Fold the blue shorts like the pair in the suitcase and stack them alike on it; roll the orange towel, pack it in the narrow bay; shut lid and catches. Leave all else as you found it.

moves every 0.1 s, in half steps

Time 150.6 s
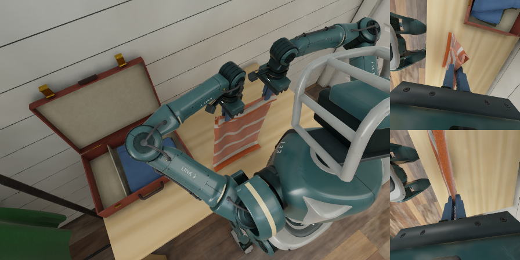C557 R559655383497600505452494588005e631610405 L518655361497600506452493587008e463605309

R478520543507500504500 L475518543506502503500
R477524545510500504500e496508504 L475526543507500504500
R477530545511500506500e493508504 L475532543510500507500
R474536548511500506500e493514507 L475538546511500506500
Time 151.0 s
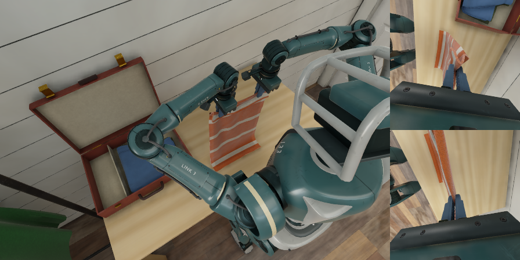C557 R554661393494599511452487587005e630612406 L513661370494599511453487587008e462608312

R472544549511500506500 L472544549511500506500
R472554552511500506500 L469552552513500507500
R469556555513500507500 L469556555513500507500e500522517
R471562556513500507500 L469560557513500507500e501522518
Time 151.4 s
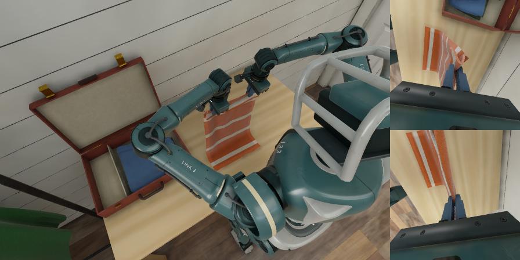C557 R548672404490598519453479586005e627618408 L507672381490598519453479586008e462613315

R469564557513500507500 L466564557513500507500
R468568559513500507500 L466568557511500506500
R468570559513500507500 L466570557511500506500
R469572557511500506500e479532507 L466570557513500507500
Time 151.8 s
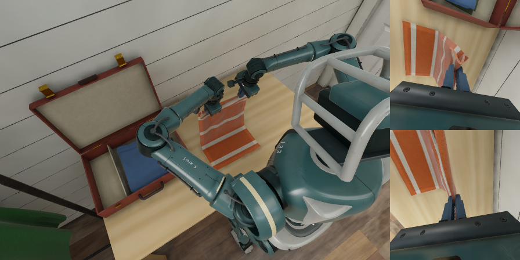C557 R541687416486595526454470584005e624625410 L500687393486595526454470584008e462620320

R469570557511500506500 L466570560513500507500
R468568556513500507500 L466570557513500507500
R468568556513500507500 L468570556513500507500
R471566553513500507500 L469564555513500507500
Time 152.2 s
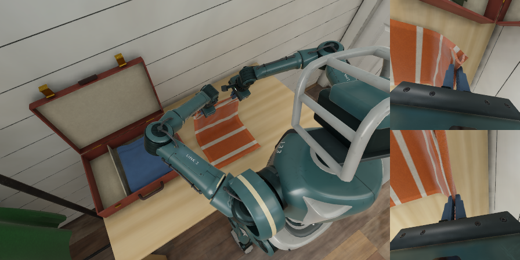C557 R535701428482592534455462581005e618633411 L494701406481592534456462581008e464628326

R472562552513500507500 L469562552511500506500
R474558550513500507500 L472556549513500504500
R474552548511500506500e476530498 L472552546514500506500
R477550545508500506500 L474550545511500506500
